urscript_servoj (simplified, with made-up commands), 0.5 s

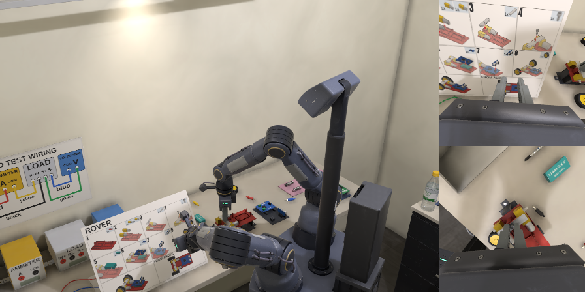R joints -66 56 -58 107 35 50 138, 411 -46 108, 0 0 -100, 60 -80 0, 8. L joints 92 29 84 140 -121 12 -116, 415 230 169, 70 -32 -64, -41 -91 1, 23. Torso joints 516. Base. Camera -422 1185 1232, 50 -72 -47, -83 -56 -1
right: servoj([-1.1527, 0.9721, -1.0075, 1.8631, 0.6051, 0.8696, 2.4068])
right: rq_move(236)
left: servoj([1.6124, 0.5121, 1.4671, 2.4351, -2.1094, 0.2137, -2.0178])
left: rq_move(203)
set_torso([0.516])
set_base([0.000, 0.000, 0.0000])

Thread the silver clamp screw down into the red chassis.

right: servoj([-1.2123, 1.0505, -1.1112, 1.8674, 0.7270, 0.9244, 2.8087])
right: rq_move(218)
left: servoj([1.6119, 0.5126, 1.4674, 2.4354, -2.1096, 0.2146, -2.0174])
set_base([0.000, 0.000, 0.0002])
